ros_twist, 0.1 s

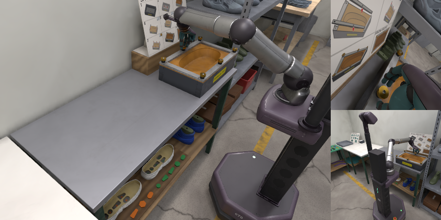R 681 -33 957, 1 0 -100, 9 -100 0, 40, tips 14 19 124, 24 74 125, 6 74 125, -10 41 66, -21 39 59. Base. Camera 57 1066 1509, 42 -64 -64, -81 -59 7

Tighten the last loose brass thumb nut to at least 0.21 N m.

twist: {linear: {x: 0.001, y: 0.000, z: 0.123}, angular: {x: 0.00, y: 0.00, z: 0.00}}
gripper: {position: 0.039}
thumb: {thumb_x: 0.000, thumb_y: 0.000, thumb_z: 0.000}
index: {index_x: 0.000, index_y: 0.000, index_z: 0.000}
middle: {middle_x: 0.000, middle_y: 0.000, middle_z: 0.000}
ring: {ring_x: 0.000, ring_y: 0.000, ring_z: 0.000}
little: {little_x: 0.000, little_y: 0.000, little_z: 0.000}
cmd_vel: {linear: {x: 0.000, y: 0.000}, angular: {z: 0.00}}
